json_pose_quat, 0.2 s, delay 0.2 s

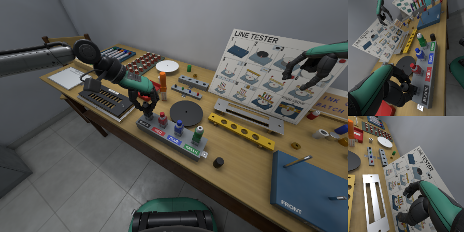R 492 -422 200, 0 0 -100, 98 20 0, 47, tips 15 16 125, 24 77 125, 6 78 125, -9 41 66, -21 39 60. L 467 89 112, 0 1 -100, -18 98 1, 19, tips 17 -28 124, 24 -62 126, 6 -63 125, -10 -43 56, -22 -42 51. Base. Camera 167 -2 428, 63 -2 -78, -3 -100 1
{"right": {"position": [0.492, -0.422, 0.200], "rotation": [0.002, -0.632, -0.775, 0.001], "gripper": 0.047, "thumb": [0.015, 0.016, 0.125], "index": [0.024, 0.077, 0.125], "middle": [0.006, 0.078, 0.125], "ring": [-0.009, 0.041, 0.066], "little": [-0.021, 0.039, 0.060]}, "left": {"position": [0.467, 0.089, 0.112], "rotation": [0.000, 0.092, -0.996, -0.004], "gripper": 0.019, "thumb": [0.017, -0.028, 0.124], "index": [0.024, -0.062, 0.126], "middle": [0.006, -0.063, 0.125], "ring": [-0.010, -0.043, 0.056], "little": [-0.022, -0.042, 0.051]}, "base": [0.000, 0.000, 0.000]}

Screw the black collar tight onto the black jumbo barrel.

{"right": {"position": [0.491, -0.423, 0.200], "thumb": [0.015, 0.015, 0.125], "middle": [0.006, 0.077, 0.125], "ring": [-0.009, 0.041, 0.067]}, "left": {"position": [0.467, 0.089, 0.113], "rotation": [0.000, -0.294, -0.956, 0.001], "gripper": 0.002, "thumb": [0.013, -0.039, 0.121], "index": [0.022, -0.054, 0.123], "middle": [0.006, -0.058, 0.123]}}
